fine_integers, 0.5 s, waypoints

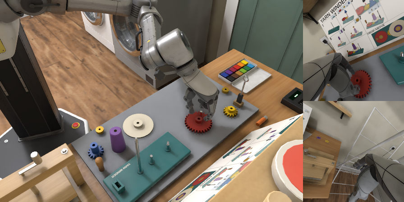R 562 7 291, 0 0 -100, 100 0 0, 104, tips 9 -10 133, 25 112 135, 7 113 135, -11 113 131. L 488 676 57, 0 0 -100, -76 -65 0, 20, tips 14 -25 134, 16 -76 136, 7 -47 80, -11 -43 72. Camera 961 406 651, -68 17 -71, 27 96 -3
56202,665,29061,22212,22216,-43,10370,876,-994,13308,2491,11222,13493,654,11266,13535,-1140,11305,13136,48784,67595,5672,-28484,13223,-44,2048,1430,-2455,13402,1649,-7575,13569,658,-4672,7995,-1079,-4324,7162

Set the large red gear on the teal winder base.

56205,692,29061,22206,22211,-30,10370,877,-993,13308,2491,11221,13493,654,11266,13535,-1140,11305,13136,48792,67678,3849,-28473,13218,-44,803,1491,-3232,13401,1667,-6432,13532,652,-4677,8010,-1003,-4323,7120
